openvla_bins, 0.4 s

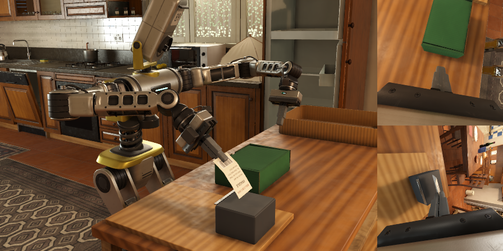R 85 85 1053, 67 70 -25, 51 -68 -53, 0. L 343 -13 1543, -26 95 -17, -82 -12 56, 0. Base. Camera 1405, -3 -97 -26

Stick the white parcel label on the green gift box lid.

161 105 180 143 44 154 1 128 128 128 128 128 128 0 128 128 128
